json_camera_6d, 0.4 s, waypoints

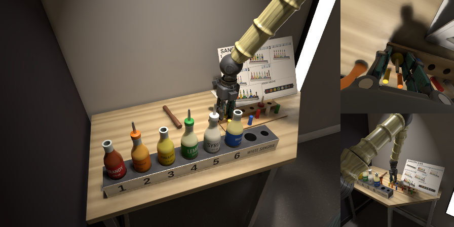R 250 -6 916, 6 79 61, 95 -24 21, 38. Camera 623, -6 -79 -61
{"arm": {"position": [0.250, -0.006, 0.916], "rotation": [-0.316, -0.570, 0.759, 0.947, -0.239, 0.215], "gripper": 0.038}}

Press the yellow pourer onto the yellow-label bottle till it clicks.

{"arm": {"position": [0.250, -0.006, 0.916], "rotation": [-0.316, -0.572, 0.757, 0.947, -0.238, 0.215], "gripper": 0.000}}
